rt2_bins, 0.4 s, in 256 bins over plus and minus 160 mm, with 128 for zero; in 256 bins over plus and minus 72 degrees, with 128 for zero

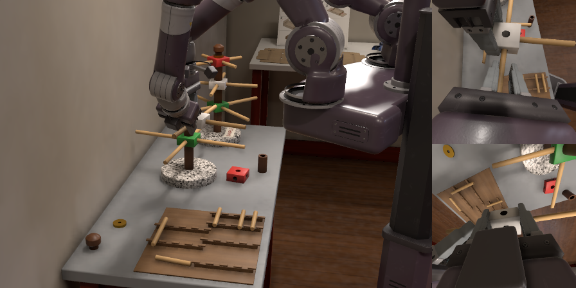R 483 101 255, -11 -1 -99, 30 -95 -3, 57. L 431 164 262, 33 -64 -69, -94 -30 -17, 24. Base. Camera -474 1156 763, 58 -72 -38, -77 -63 1

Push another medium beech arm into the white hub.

0 127 128 128 128 128 128 127 129 128 124 128 129 128 255 128 128 128
